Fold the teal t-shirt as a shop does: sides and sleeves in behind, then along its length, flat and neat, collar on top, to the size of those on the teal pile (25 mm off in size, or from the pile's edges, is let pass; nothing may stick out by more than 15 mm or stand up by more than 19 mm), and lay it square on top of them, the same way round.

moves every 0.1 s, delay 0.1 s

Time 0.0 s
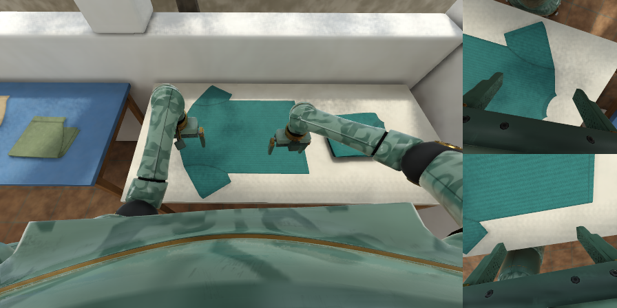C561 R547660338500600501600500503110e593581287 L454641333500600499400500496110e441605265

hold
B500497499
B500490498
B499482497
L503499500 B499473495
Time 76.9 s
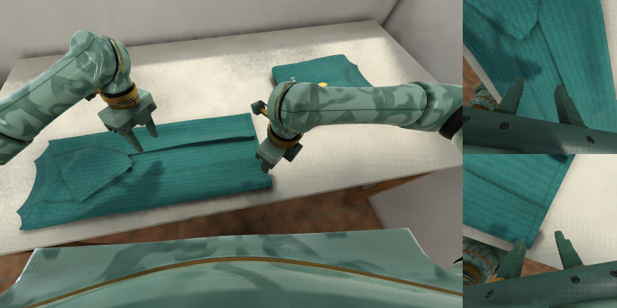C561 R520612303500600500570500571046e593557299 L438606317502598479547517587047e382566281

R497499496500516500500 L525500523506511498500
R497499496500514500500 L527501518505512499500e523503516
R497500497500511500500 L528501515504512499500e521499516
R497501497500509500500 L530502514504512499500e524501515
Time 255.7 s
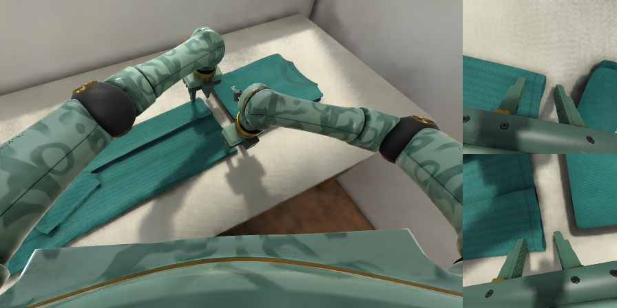C561 R495622323476596515584513552043e579575297 L465624372475596515585513552046e440560304

R500505499 L500505499
hold
hold
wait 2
L500500500501500499500
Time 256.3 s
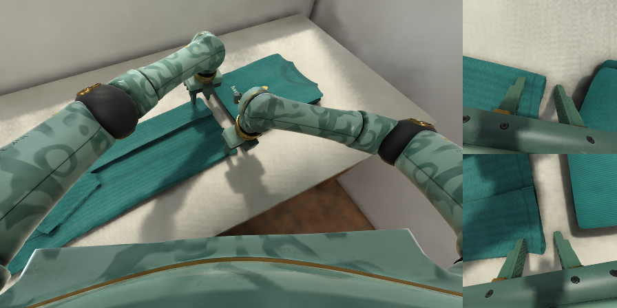C561 R495624323476596515584513552043e579576296 L465626372476596515585513552046e441560304

R500500500500501499497 L500501500501500498494
R499500499500501500500 L499501499
R498500499500500501494 L498500499500500501493
R498500498499500502500 L498499498499500502500
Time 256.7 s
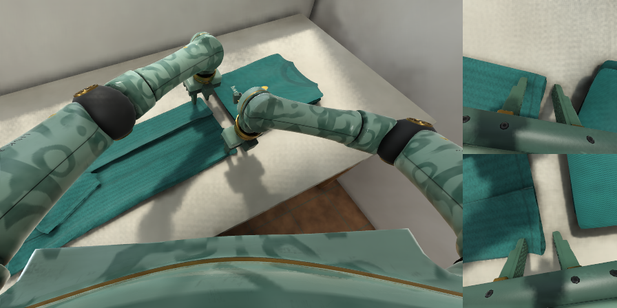C561 R495624323476596516585513551041e578576296 L465626372477596516585511552040e439561303

R498500498499500502495 L498499498499500502494
R497500498498500503500 L498500498499500502500
R497500498498500503494 L497500498498500503495
R497500498498500503500 L497500498498500503500
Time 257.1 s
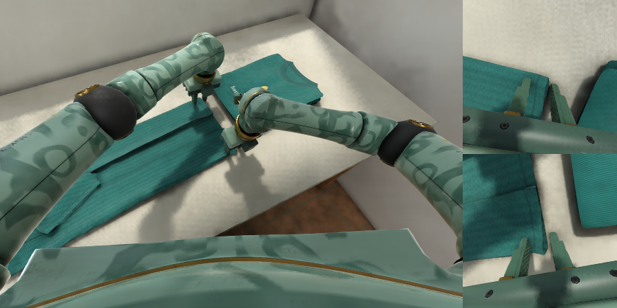C561 R494624323473595514584516551030e579576295 L464626372474595515584515552030e440561304

R498500498498500503495 L497500498498500503495
R497500498 L497500498498500503500
R497499498500500501494 L497500498499500502495
R497499498 L497500498
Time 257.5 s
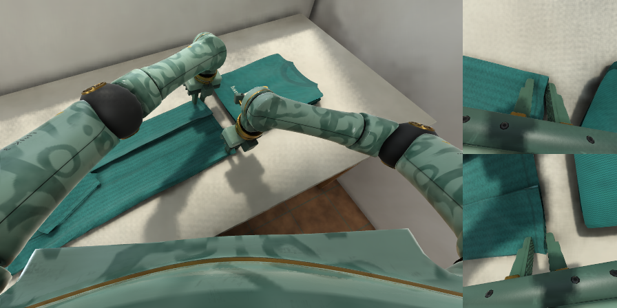C561 R493624322470595511584521551020e579577295 L463626371470595512584520551020e444560304

R497499498500500500496 L497499498500500500495
R498499498 L497499498
R498499499500500500497 L498499498500500500497
R498499498 L498499498
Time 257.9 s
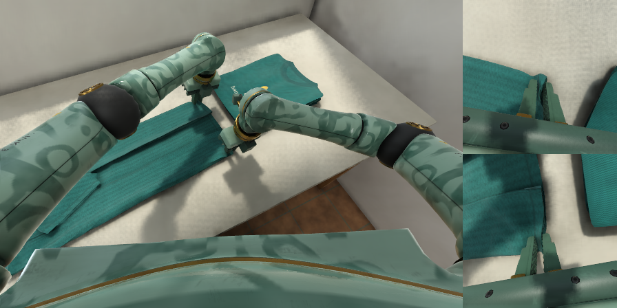C561 R492624321469594511584521551011e579577295 L462626370469594512584521551011e441560304

R498499498 L498499498500500500497
hold
L499500500500500500504
R500500500500500500495 L500500500500500500495
